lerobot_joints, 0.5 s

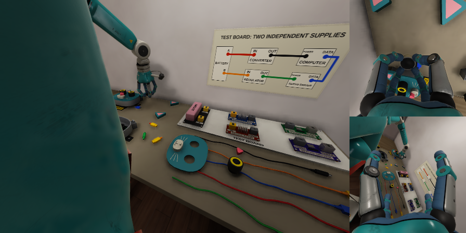R joints 36 57 -3 139 117 -53 82, 288 -111 453, 1 98 -18, 99 -3 -11, 126, tips 0 -73 123, 72 0 123, 0 72 123, -72 0 123. L joints 32 102 -70 90 -84 46 -94, 316 676 83, 9 14 -99, -6 -99 -15, 28, tips 0 22 122, 21 0 123, 0 -19 122, -20 0 123. Torso joints 543. Base. Head 59 31. Camera 122 77 310, 44 73 -52, 86 -52 0
{"right_j1.pos": 36.3, "right_j2.pos": 56.6, "right_j3.pos": -3.5, "right_j4.pos": 138.9, "right_j5.pos": 117.2, "right_j6.pos": -52.7, "right_j7.pos": 82.4, "right_grip.pos": 100, "right_thumb_x.pos": 0.0, "right_thumb_y.pos": -72.6, "right_thumb_z.pos": 123.2, "right_index_x.pos": 72.4, "right_index_y.pos": 0.0, "right_index_z.pos": 123.3, "right_middle_x.pos": 0.0, "right_middle_y.pos": 72.4, "right_middle_z.pos": 123.3, "right_ring_x.pos": -72.4, "right_ring_y.pos": 0.0, "right_ring_z.pos": 123.3, "left_j1.pos": 31.5, "left_j2.pos": 102.0, "left_j3.pos": -69.7, "left_j4.pos": 90.2, "left_j5.pos": -84.3, "left_j6.pos": 45.9, "left_j7.pos": -94.2, "left_grip.pos": 22, "left_thumb_x.pos": 0.0, "left_thumb_y.pos": 21.7, "left_thumb_z.pos": 122.3, "left_index_x.pos": 21.4, "left_index_y.pos": 0.0, "left_index_z.pos": 122.8, "left_middle_x.pos": 0.0, "left_middle_y.pos": -19.4, "left_middle_z.pos": 122.2, "left_ring_x.pos": -19.5, "left_ring_y.pos": 0.0, "left_ring_z.pos": 122.5, "t1.pos": 543.3, "forward.pos": 0.0, "left.pos": 0.0, "turn_left.pos": 0.0, "pan.pos": 58.8, "tilt.pos": 31.3}

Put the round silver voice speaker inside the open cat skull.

{"right_j1.pos": 36.6, "right_j2.pos": 56.7, "right_j3.pos": -3.5, "right_j4.pos": 138.8, "right_j5.pos": 117.2, "right_j6.pos": -52.7, "right_j7.pos": 82.6, "right_grip.pos": 100, "right_thumb_x.pos": 0.0, "right_thumb_y.pos": -72.5, "right_thumb_z.pos": 123.2, "right_index_x.pos": 72.3, "right_index_y.pos": 0.0, "right_index_z.pos": 123.3, "right_middle_x.pos": 0.0, "right_middle_y.pos": 72.3, "right_middle_z.pos": 123.3, "right_ring_x.pos": -72.3, "right_ring_y.pos": 0.0, "right_ring_z.pos": 123.3, "left_j1.pos": 27.0, "left_j2.pos": 120.7, "left_j3.pos": -79.5, "left_j4.pos": 127.3, "left_j5.pos": -121.9, "left_j6.pos": 35.6, "left_j7.pos": -54.8, "left_grip.pos": 10, "left_thumb_x.pos": 0.0, "left_thumb_y.pos": 9.4, "left_thumb_z.pos": 116.5, "left_index_x.pos": 1.5, "left_index_y.pos": 0.0, "left_index_z.pos": 112.9, "left_middle_x.pos": 0.0, "left_middle_y.pos": -1.4, "left_middle_z.pos": 112.9, "left_ring_x.pos": -0.8, "left_ring_y.pos": 0.0, "left_ring_z.pos": 112.6, "t1.pos": 542.1, "forward.pos": 0.0, "left.pos": 0.0, "turn_left.pos": 0.0, "pan.pos": 58.8, "tilt.pos": 31.3}
